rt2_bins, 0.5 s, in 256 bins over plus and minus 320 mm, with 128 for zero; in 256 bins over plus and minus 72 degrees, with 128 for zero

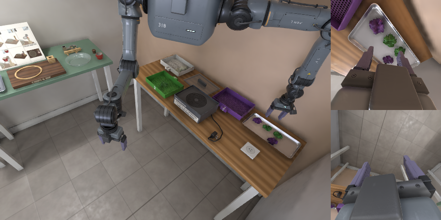R 516 -147 160, 0 0 -100, 0 -100 0, 94. L -9 652 121, -1 -1 -100, -8 100 -1, 67. Base. Camera 882 163 876, -67 -15 -73, -29 95 7

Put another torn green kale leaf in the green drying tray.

0 128 128 128 128 128 128 0 129 133 107 128 127 127 73 128 128 128
